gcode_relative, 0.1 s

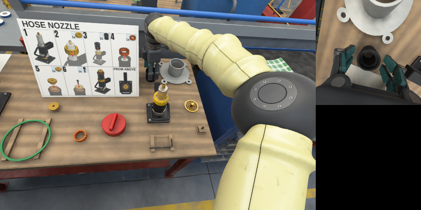R 928 -444 56, 0 -1 -100, -100 -1 0, 78. Camera 402 -285 599, 50 -22 -84, -24 -96 11

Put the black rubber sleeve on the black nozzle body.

G91 G1 X-0.1 Y0.0 Z-0.4
